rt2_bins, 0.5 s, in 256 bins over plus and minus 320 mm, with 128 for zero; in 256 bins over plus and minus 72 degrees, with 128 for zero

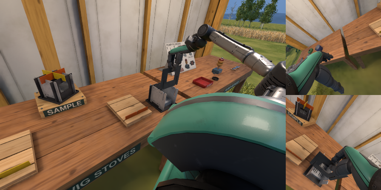R 279 -728 262, 7 -1 -100, 97 -24 7, 0, tips 15 40 124, 20 53 126, 5 52 124, -13 50 122, -27 49 109. L 359 444 342, 0 0 -100, -100 -1 0, 96, tips 15 12 123, 21 -106 124, 4 -106 125, -13 -107 122, -28 -104 102. Base. Head -59 30. Camera 85 -78 507, 40 -74 -54, -85 -52 7

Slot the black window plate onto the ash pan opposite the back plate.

0 124 121 125 128 128 128 254 128 128 128 128 128 128 128 128 128 128 128 128 128 128 128 128 128 128 128 128 128 0 128 128 128 128 128 128 128 128 128 128 128 128 128 128 128 128 128 128 128 128
